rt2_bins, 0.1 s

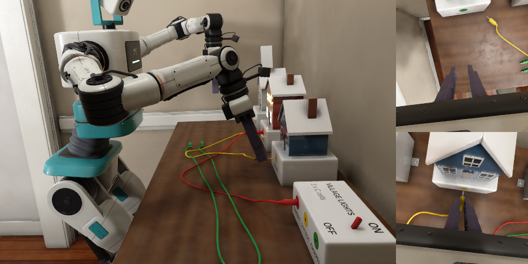R 526 -327 56, 35 0 -94, -1 -100 0, 11. L 417 179 152, 0 0 -100, 0 -100 0, 28. Base. Camera 414 -1113 352, -6 96 -28, 100 4 -5

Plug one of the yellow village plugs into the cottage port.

0 130 128 128 128 128 128 254 128 128 128 128 128 128 199 128 128 128
